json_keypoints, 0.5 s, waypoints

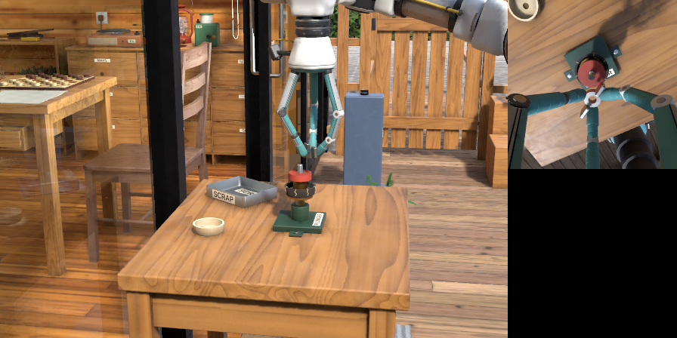R 450 4 969, 0 1 -100, -81 -59 0, 15, tips 0 -15 200, 13 7 200, -10 6 199. Camera 224 1270 1296, 25 -93 -27, -97 -25 -2
{"arm": {"points": [450.4, 3.0, 1088.8, 464.8, 14.0, 968.9, 436.1, -6.7, 968.8], "thumb": [0.0, -14.9, 199.8], "index": [13.3, 7.4, 199.6], "middle": [-10.4, 6.5, 198.7]}}

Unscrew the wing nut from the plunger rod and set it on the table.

{"arm": {"points": [371.6, 27.9, 1012.1, 379.6, 34.3, 892.1, 363.0, 22.4, 892.1], "thumb": [0.0, -6.3, 197.5], "index": [3.1, -1.3, 194.6], "middle": [-3.4, 2.5, 195.9]}}
